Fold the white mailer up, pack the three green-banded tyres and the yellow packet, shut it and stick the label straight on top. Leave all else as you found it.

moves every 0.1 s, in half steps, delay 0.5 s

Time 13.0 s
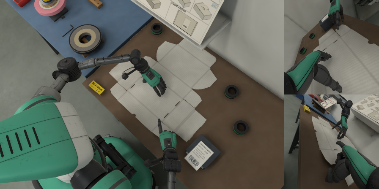C568 R498792305498598521491479597056t516521607i526640600m506544574r490540566l479539560e493749189 L486789376498600501425498566096t515512623i521394624m503393626r487393622l472396602e389741381

hold
Lm499500502
Lm498500502
R503500501
R504502502 Lm498500502
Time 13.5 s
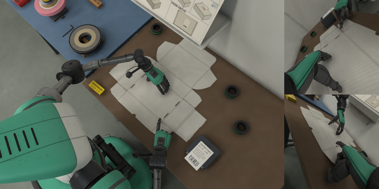C568 R493796307502599516515484598056t516521607i526640600m506544574r490540566l479539560e484761192 L489794379501600500425501566096t515512623i521394624m504393624r487393622l472396602e393743379

hold
R504502502 Lm498500503
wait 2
R508506514 Lm497499502
R511510526500502500500
R514506534503504501500
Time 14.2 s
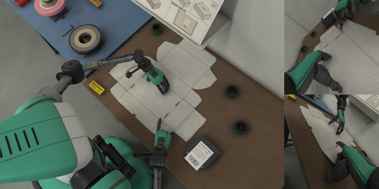C568 R494796307502599516515484598056t516521607i526640600m506544574r490540566l479539560e484761192 L489794379502600500425502566096t515513623i521394624m505394625r487393622l472396602e392743379

R513506532503506501500
R502504529504510500500 Lm498498501
R486504527508512498500
R478502525511512498500
R475500524512512497500 Lm497498500
R475498524516512495500
